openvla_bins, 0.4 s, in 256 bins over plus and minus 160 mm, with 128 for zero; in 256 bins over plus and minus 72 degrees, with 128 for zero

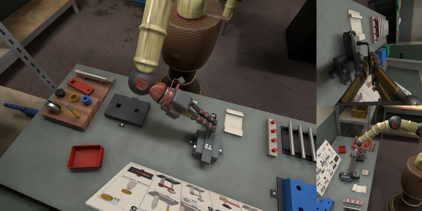R 180 67 561, 83 50 26, 42 -26 -87, 5. Base. Camera 630, -1 -52 -86

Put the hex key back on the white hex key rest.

127 125 129 128 129 130 0 128 128 128
